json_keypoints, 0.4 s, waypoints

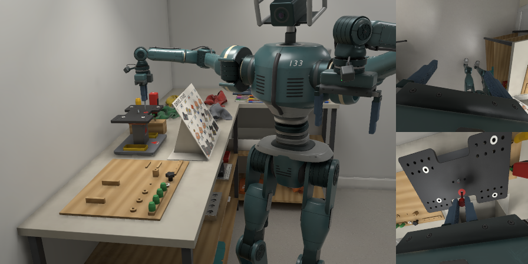R 56 -714 250, 0 0 -100, -90 -43 0, 15. L 476 325 392, 0 0 -100, 0 -100 0, 110. Base. Camera 1353 554 673, -76 -56 -32, -58 81 -4
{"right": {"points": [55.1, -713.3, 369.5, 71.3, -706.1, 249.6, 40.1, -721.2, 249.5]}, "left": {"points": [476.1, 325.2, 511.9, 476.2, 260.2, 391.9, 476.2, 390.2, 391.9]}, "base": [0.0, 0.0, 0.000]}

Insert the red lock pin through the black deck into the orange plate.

{"right": {"points": [56.2, -712.9, 359.7, 65.8, -708.8, 239.7, 47.8, -717.6, 239.6]}, "left": {"points": [476.2, 325.3, 511.8, 476.2, 260.3, 391.8, 476.3, 390.3, 391.8]}}
